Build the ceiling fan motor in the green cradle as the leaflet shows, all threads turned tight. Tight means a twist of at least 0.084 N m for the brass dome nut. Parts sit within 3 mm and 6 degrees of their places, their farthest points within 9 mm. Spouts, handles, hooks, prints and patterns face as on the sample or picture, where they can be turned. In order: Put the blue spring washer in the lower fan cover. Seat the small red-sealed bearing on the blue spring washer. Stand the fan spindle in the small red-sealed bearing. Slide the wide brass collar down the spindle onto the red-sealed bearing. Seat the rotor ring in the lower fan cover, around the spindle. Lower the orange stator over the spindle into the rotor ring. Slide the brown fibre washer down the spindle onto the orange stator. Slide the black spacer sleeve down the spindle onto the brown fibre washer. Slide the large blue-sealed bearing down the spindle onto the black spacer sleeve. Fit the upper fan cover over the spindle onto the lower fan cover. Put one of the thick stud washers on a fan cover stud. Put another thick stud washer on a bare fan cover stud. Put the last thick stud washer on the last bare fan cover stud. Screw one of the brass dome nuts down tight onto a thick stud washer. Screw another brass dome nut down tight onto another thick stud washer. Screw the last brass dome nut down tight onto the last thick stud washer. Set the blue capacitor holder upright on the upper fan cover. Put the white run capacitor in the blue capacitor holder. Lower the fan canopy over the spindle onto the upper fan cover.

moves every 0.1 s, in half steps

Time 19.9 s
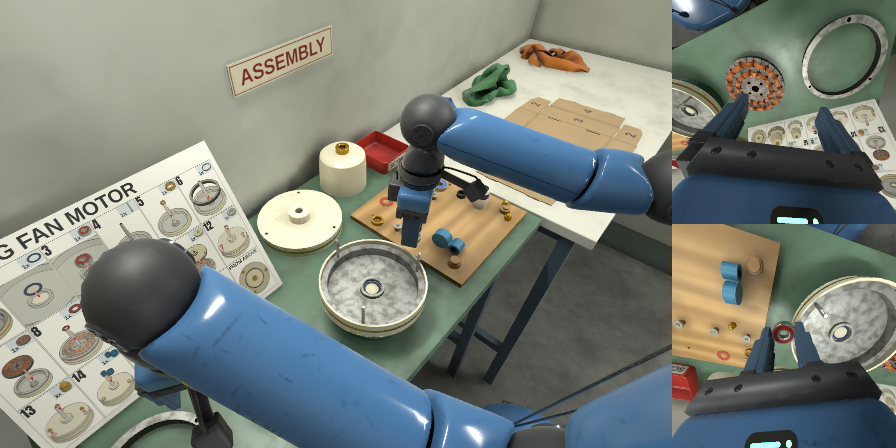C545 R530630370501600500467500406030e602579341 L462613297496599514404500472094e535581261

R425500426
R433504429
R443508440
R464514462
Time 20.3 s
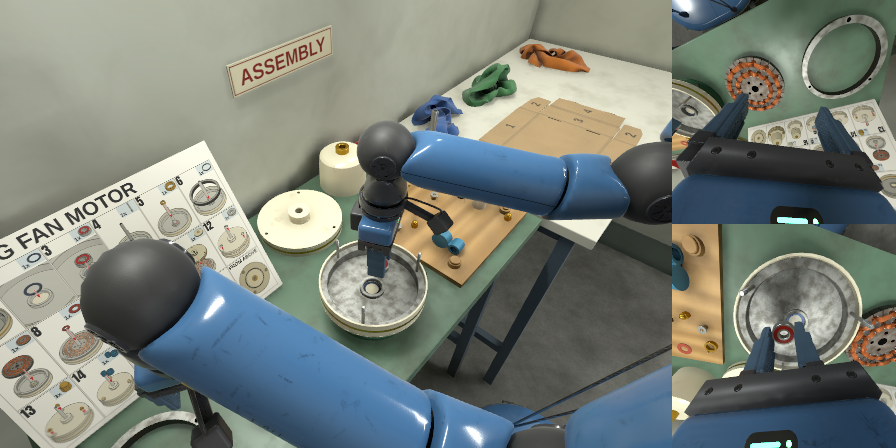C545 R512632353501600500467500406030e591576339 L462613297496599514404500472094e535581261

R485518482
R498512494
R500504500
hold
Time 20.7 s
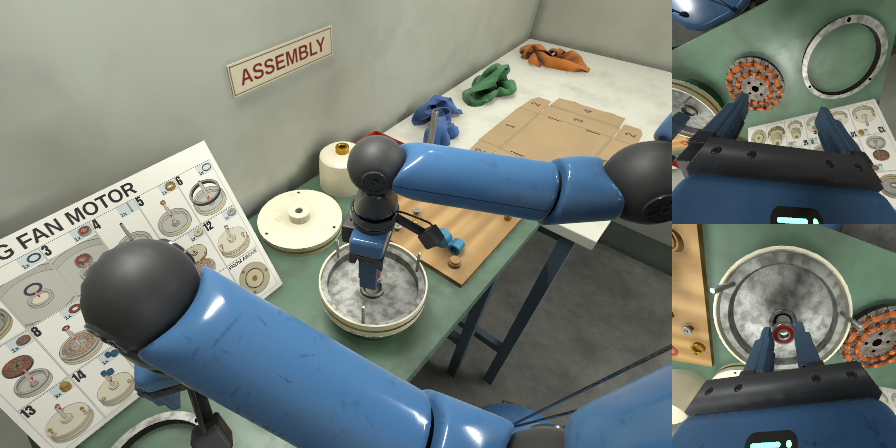C545 R510634351500600500467500406030e589575338 L462613297496599514404500472094e535581261

hold
hold
R502516499
R502534499
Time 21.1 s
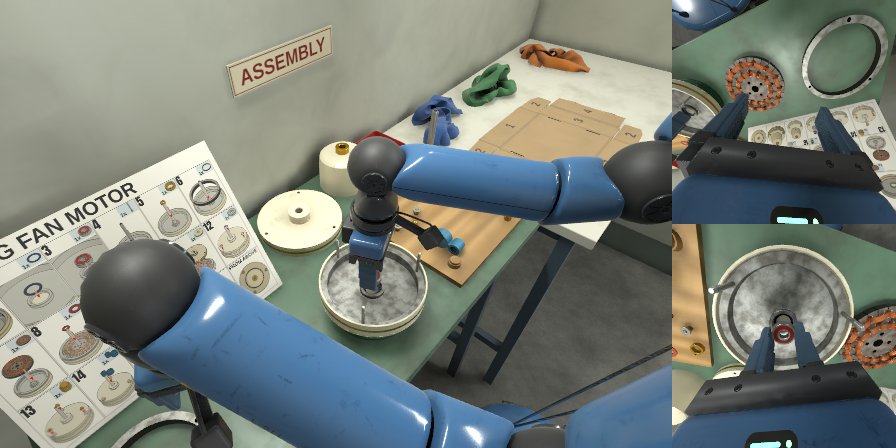C545 R510636351500600500467500406030e589575338 L462613297496599514404500472094e535581261

R502532499
R500520500
hold
R500504500500500500510
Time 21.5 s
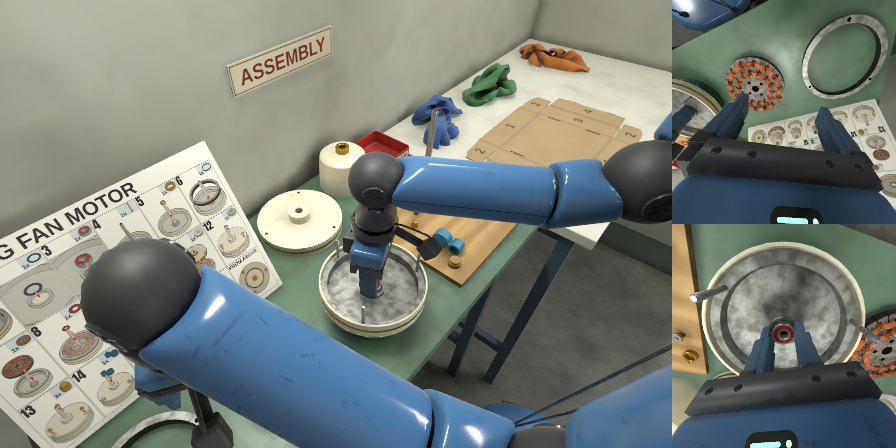C545 R511640351500600500467500406030e589575338 L462613297496599514404500472094e535581261

hold
hold
hold
hold
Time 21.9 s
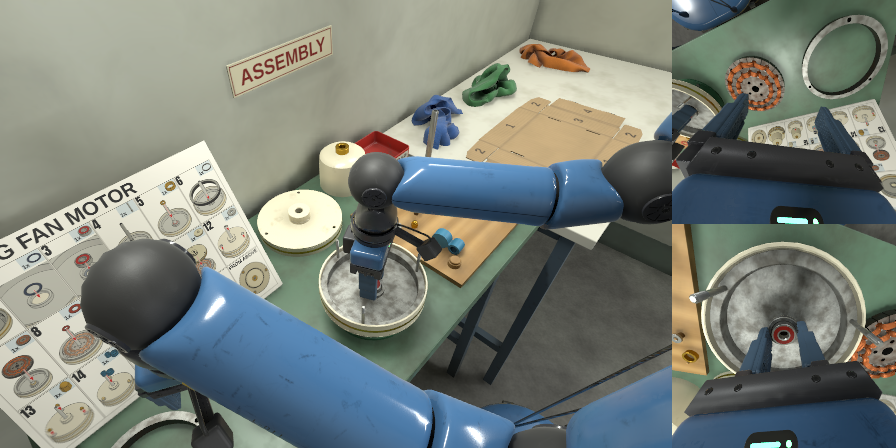C545 R511641351500600500467500406040e589575338 L462613297496599514404500472094e535581261

hold
R500498500
R500488500
R502476499
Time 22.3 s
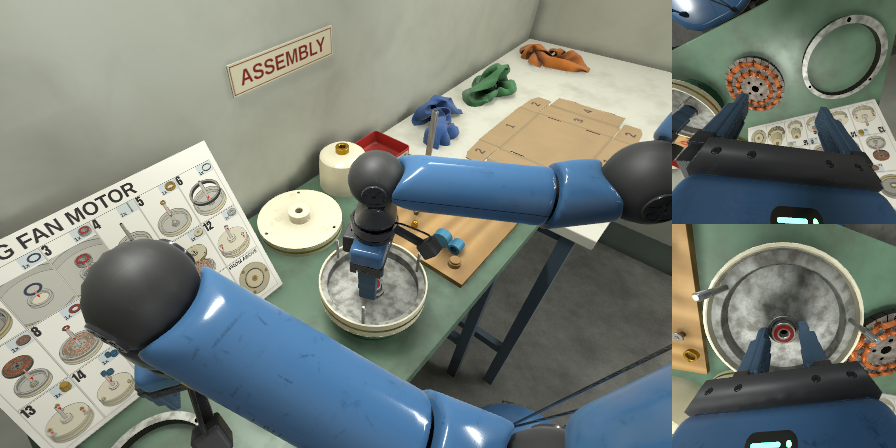C545 R510639351500600500467500406040e589575338 L462613297496599514404500472094e535581261

R502480499
hold
hold
R500500500500500500473
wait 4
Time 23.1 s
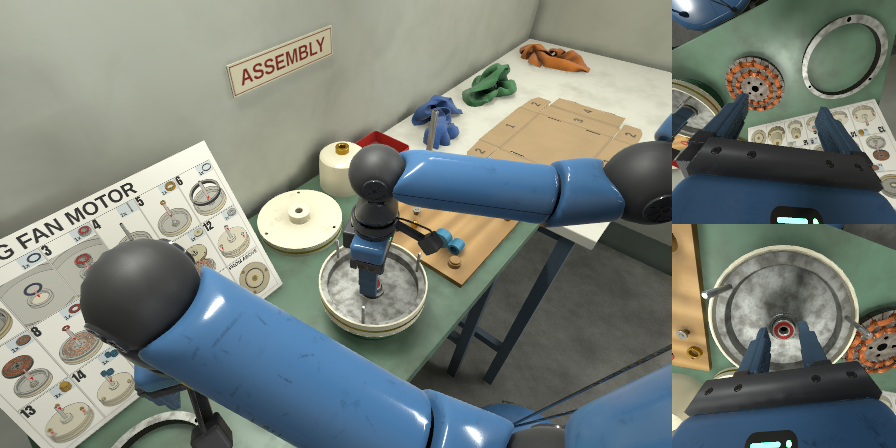C545 R511637351500600500467500406040e589575338 L462613297496599514404500472094e535581261

hold
hold
hold
hold
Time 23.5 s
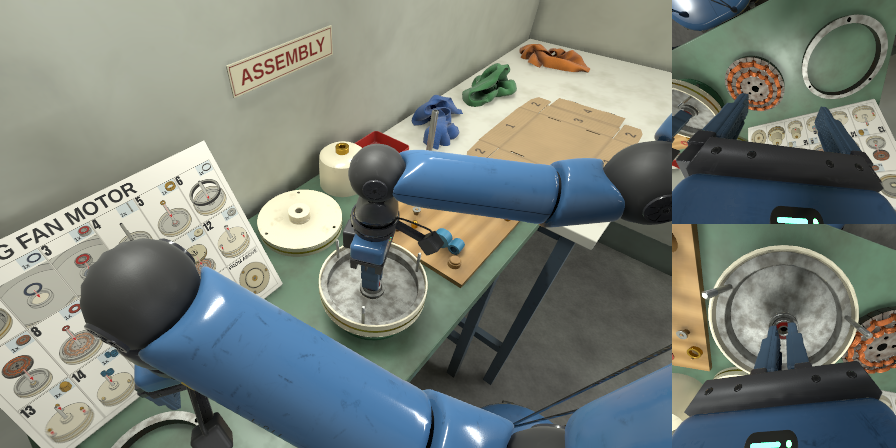C545 R511637351500600500467500406013e589575338 L462613297496599514404500472094e535581261

hold
R500502500
R503514501
R504528500
R506534500
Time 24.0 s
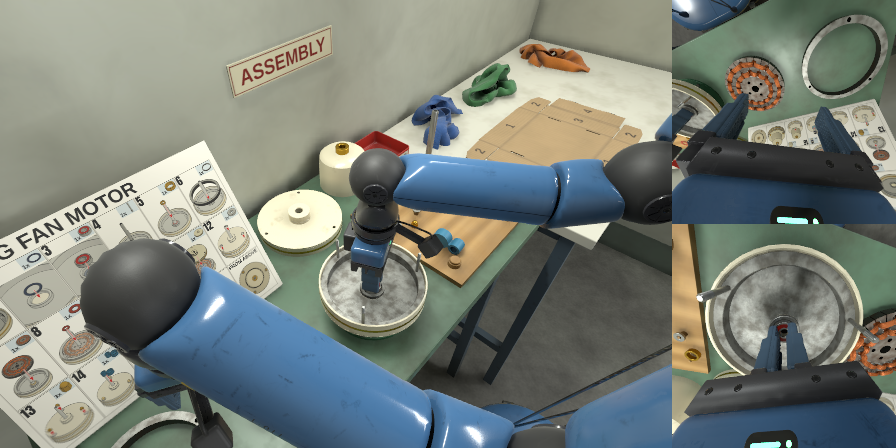C545 R511639351500600500467500406013e589575338 L462613297496599515404500472094e535581261

R509540501
R509540501
hold
hold
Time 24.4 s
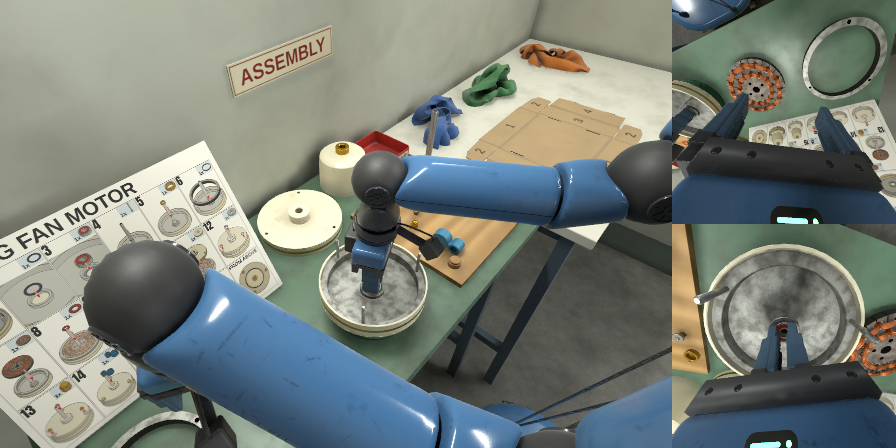C545 R511640351499600500467500406013e589575339 L463613296496599515404500472094e535581261

hold
R506528500
R504518500500500500500
R502508499
